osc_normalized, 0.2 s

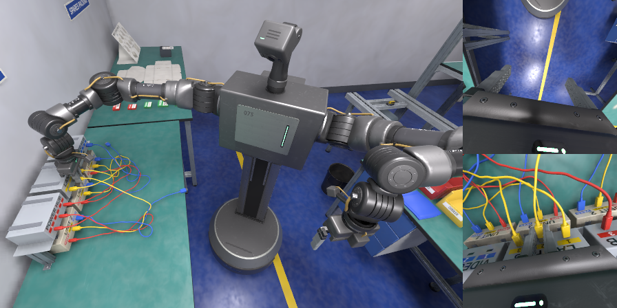R 430 -703 138, 5 -7 -100, 83 55 0, 14. L 401 292 312, 0 0 -100, -49 87 0, 110. Camera 735 77 883, -67 -22 -71, -35 93 5

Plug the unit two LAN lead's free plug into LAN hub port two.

[0.032, -0.056, -0.004, 0.000, 0.000, 0.000, 1.00, 0.000, 0.000, 0.000, 0.000, 0.000, 0.000, -1.00]
